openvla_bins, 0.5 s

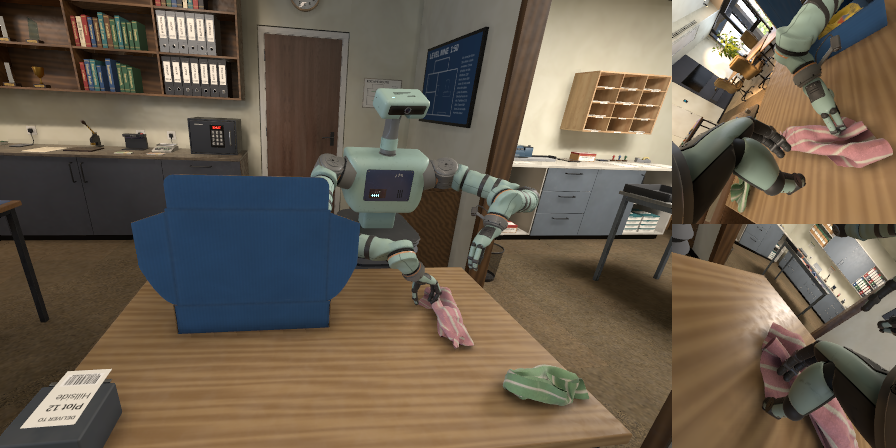R 270 235 987, 0 93 36, 97 -10 24, 34, tips 13 16 104, 17 62 105, 4 63 105. L 408 115 937, -5 94 35, 67 -23 71, 33, tips 12 -16 105, 18 -61 105, 3 -62 105. Base. Camera 566, 5 -94 -35

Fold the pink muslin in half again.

128 130 130 129 129 128 108 128 128 128 128 128 128 128 128 128 128 128 128 128 128 128 104 128 128 128 128 128 128 128 128 128 128 128 128
